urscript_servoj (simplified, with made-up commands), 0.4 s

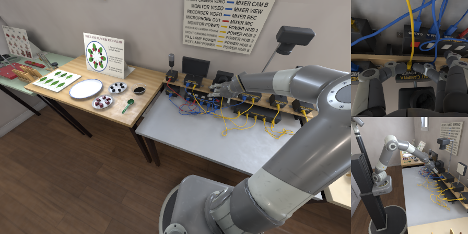R joints 38 30 48 108 -58 22 -52, 732 36 126, 60 10 -79, -5 99 9, 12, tips 0 -18 156, 30 95 177, 0 18 162, -30 95 176. Torso joints 659. Base. Head 16 52. Camera 12 178 701, 59 17 -79, 28 -96 0
servoj([0.6575, 0.5161, 0.8381, 1.8900, -1.0145, 0.3897, -0.9074])
rq_move(235)
set_thumb([0.000, -0.018, 0.156])
set_index([0.030, 0.095, 0.177])
set_middle([0.000, 0.018, 0.162])
set_ring([-0.030, 0.095, 0.176])
set_torso([0.659])
set_base([0.000, 0.000, 0.0000])
set_head([0.2807, 0.9059])

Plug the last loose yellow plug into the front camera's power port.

servoj([0.6385, 0.5082, 0.8163, 1.9064, -1.0255, 0.3693, -0.8750])
rq_move(234)
set_thumb([0.000, -0.019, 0.157])
set_index([0.030, 0.121, 0.160])
set_middle([0.000, 0.018, 0.160])
set_ring([-0.030, 0.121, 0.160])
set_base([0.000, 0.000, 0.0003])
set_head([0.2823, 0.9059])
